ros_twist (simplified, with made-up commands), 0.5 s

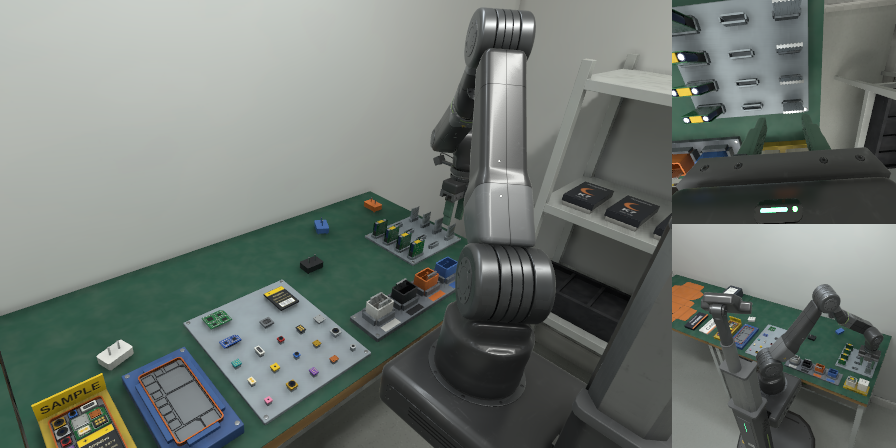R 406 -424 86, 0 1 -100, 0 -100 -1, 49. Base. Camera -154 569 643, 63 -61 -48, -66 -74 6

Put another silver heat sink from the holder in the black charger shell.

twist: {linear: {x: 0.008, y: -0.026, z: -0.017}, angular: {x: 0.00, y: 0.00, z: 0.00}}
gripper: {position: 0.049}
cmd_vel: {linear: {x: 0.000, y: 0.000}, angular: {z: 0.000}}
